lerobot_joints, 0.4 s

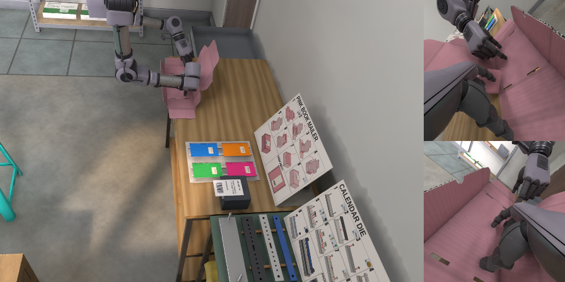R joints -3 -6 84 -148 81 86, 344 -30 817, 0 -1 -100, 3 100 -1, 45, tips 15 5 124, 24 87 126, 5 43 74, -11 40 66, -27 38 60. L joints -12 12 91 -124 61 81, 371 145 842, 30 -3 -95, -20 98 -9, 70, tips 15 13 123, 26 -102 125, 5 -43 74, -11 -40 66, -27 -38 60. Torso joints 579. Base. Camera 60 -1477 2039, 22 64 -73, 97 -17 14
{"right_j1.pos": -3.5, "right_j2.pos": -5.6, "right_j3.pos": 83.7, "right_j4.pos": -148.4, "right_j5.pos": 80.8, "right_j6.pos": 86.1, "right_grip.pos": 47, "right_thumb_x.pos": 15.5, "right_thumb_y.pos": 5.1, "right_thumb_z.pos": 124.3, "right_index_x.pos": 24.1, "right_index_y.pos": 86.9, "right_index_z.pos": 125.7, "right_middle_x.pos": 5.0, "right_middle_y.pos": 43.5, "right_middle_z.pos": 74.3, "right_ring_x.pos": -11.3, "right_ring_y.pos": 40.1, "right_ring_z.pos": 65.9, "right_little_x.pos": -27.0, "right_little_y.pos": 37.6, "right_little_z.pos": 59.6, "left_j1.pos": -12.0, "left_j2.pos": 12.4, "left_j3.pos": 91.3, "left_j4.pos": -123.5, "left_j5.pos": 61.2, "left_j6.pos": 81.1, "left_grip.pos": 73, "left_thumb_x.pos": 15.5, "left_thumb_y.pos": 12.5, "left_thumb_z.pos": 122.9, "left_index_x.pos": 25.5, "left_index_y.pos": -101.5, "left_index_z.pos": 124.6, "left_middle_x.pos": 5.0, "left_middle_y.pos": -43.5, "left_middle_z.pos": 74.5, "left_ring_x.pos": -11.3, "left_ring_y.pos": -40.1, "left_ring_z.pos": 66.0, "left_little_x.pos": -27.0, "left_little_y.pos": -37.5, "left_little_z.pos": 59.9, "t1.pos": 578.5, "forward.pos": 0.0, "left.pos": 0.0, "turn_left.pos": 0.0}

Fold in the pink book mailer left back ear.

{"right_j1.pos": -4.1, "right_j2.pos": -6.3, "right_j3.pos": 83.3, "right_j4.pos": -151.2, "right_j5.pos": 79.9, "right_j6.pos": 86.0, "right_grip.pos": 49, "right_thumb_x.pos": 15.6, "right_thumb_y.pos": 5.0, "right_thumb_z.pos": 124.3, "right_index_x.pos": 24.2, "right_index_y.pos": 91.0, "right_index_z.pos": 125.6, "right_middle_x.pos": 5.0, "right_middle_y.pos": 42.8, "right_middle_z.pos": 74.3, "right_ring_x.pos": -11.3, "right_ring_y.pos": 40.0, "right_ring_z.pos": 65.2, "right_little_x.pos": -27.1, "right_little_y.pos": 36.9, "right_little_z.pos": 59.6, "left_j1.pos": -13.8, "left_j2.pos": 7.9, "left_j3.pos": 93.1, "left_j4.pos": -130.2, "left_j5.pos": 54.6, "left_j6.pos": 77.6, "left_grip.pos": 71, "left_thumb_x.pos": 15.3, "left_thumb_y.pos": 12.7, "left_thumb_z.pos": 122.8, "left_index_x.pos": 25.5, "left_index_y.pos": -96.2, "left_index_z.pos": 126.6, "left_middle_x.pos": 5.0, "left_middle_y.pos": -43.5, "left_middle_z.pos": 73.9, "left_ring_x.pos": -11.2, "left_ring_y.pos": -40.1, "left_ring_z.pos": 65.9, "left_little_x.pos": -26.9, "left_little_y.pos": -37.5, "left_little_z.pos": 59.8, "t1.pos": 577.7, "forward.pos": 0.0, "left.pos": 0.1, "turn_left.pos": 0.0}
